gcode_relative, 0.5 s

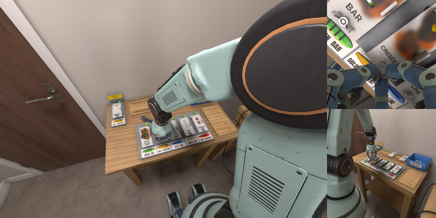R 327 118 55, 0 0 -100, 38 -93 0, 9, tips 0 -14 146, 13 7 144, -9 5 146. Base. Head -16 50. Camera 49 189 621, 62 -18 -77, -28 -96 0

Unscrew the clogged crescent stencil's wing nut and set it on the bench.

G91 G1 X6.6 Y49.4 Z18.9 A0.0 B-0.1 C8.8 S0.0
